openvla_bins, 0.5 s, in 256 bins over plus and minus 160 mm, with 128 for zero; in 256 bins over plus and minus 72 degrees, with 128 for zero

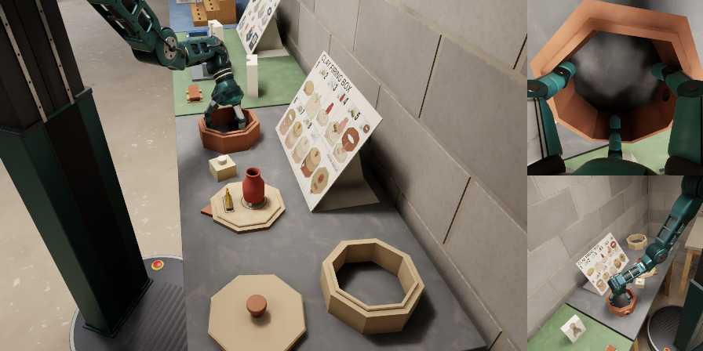R -110 -164 1297, 1 78 62, -63 -48 61, 111, tips 0 -67 153, 54 31 154, -54 31 154. Base. Camera 725, -1 -78 -62

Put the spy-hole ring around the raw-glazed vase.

128 129 129 128 128 128 255 128 115 123 143 137 120 112 137 120 128 128 128
